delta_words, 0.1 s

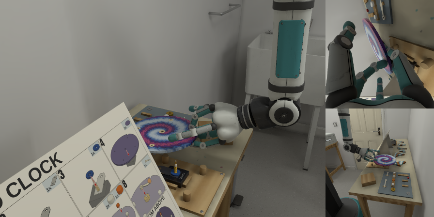R 72 415 720, -84 44 32, -21 28 -94, 122, tips 0 -92 146, 24 -6 153, 16 19 152, -53 73 146, 9 3 126. Base. Camera 524, 0 43 90, 100 -1 0

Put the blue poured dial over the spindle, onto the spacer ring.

R right 3 down 1 near 48 tipaway 1 cw 5 tipleft 1 close 15t500501500i488501496m491492496r500499501l508503491 B500500500
